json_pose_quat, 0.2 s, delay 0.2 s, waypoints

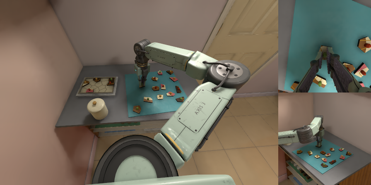R 725 -58 49, 0 0 -100, 37 -93 0, 11. Base. Camera 232 -5 541, 63 -4 -77, -7 -100 0
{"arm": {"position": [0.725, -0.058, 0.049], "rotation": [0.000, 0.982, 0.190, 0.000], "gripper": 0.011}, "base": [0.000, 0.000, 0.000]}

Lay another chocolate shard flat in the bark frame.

{"arm": {"position": [0.731, 0.061, 0.079], "rotation": [0.001, 0.999, 0.047, 0.001], "gripper": 0.009}}
